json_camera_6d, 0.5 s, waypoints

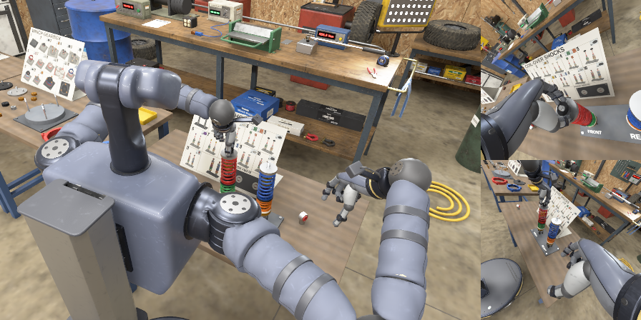R 220 116 811, -38 77 52, -12 -60 79, 48, tips 15 4 124, 15 90 125, 6 44 74, -10 40 66, -22 39 60. L -39 -37 1136, -4 80 59, -6 59 -80, 29, tips 15 -25 125, 24 -68 125, 7 -69 125, -10 -40 66, -21 -39 59. Base. Camera 1687, 5 -80 -60
{"right": {"position": [0.220, 0.116, 0.811], "rotation": [-0.919, -0.238, -0.315, -0.118, -0.596, 0.794], "gripper": 0.048, "thumb": [0.015, 0.004, 0.124], "index": [0.015, 0.090, 0.125], "middle": [0.006, 0.044, 0.074], "ring": [-0.010, 0.040, 0.066], "little": [-0.022, 0.039, 0.060]}, "left": {"position": [-0.039, -0.037, 1.136], "rotation": [0.997, 0.069, -0.022, -0.059, 0.592, -0.804], "gripper": 0.029, "thumb": [0.015, -0.025, 0.125], "index": [0.024, -0.068, 0.125], "middle": [0.007, -0.069, 0.125], "ring": [-0.010, -0.040, 0.066], "little": [-0.021, -0.039, 0.059]}, "base": [0.000, 0.000, 0.000]}

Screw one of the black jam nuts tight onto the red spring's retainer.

{"right": {"position": [0.220, 0.116, 0.812], "rotation": [-0.918, -0.237, -0.317, -0.119, -0.597, 0.793], "gripper": 0.049, "thumb": [0.015, 0.003, 0.124], "index": [0.015, 0.090, 0.125], "middle": [0.006, 0.043, 0.074], "ring": [-0.010, 0.040, 0.065], "little": [-0.021, 0.039, 0.059]}, "left": {"position": [-0.039, -0.037, 1.136], "rotation": [0.690, 0.461, -0.559, -0.722, 0.378, -0.579], "gripper": 0.010, "thumb": [0.016, -0.043, 0.120], "index": [0.023, -0.060, 0.123], "middle": [0.006, -0.061, 0.123], "ring": [-0.010, -0.040, 0.063], "little": [-0.020, -0.039, 0.057]}, "base": [0.000, 0.000, 0.000]}
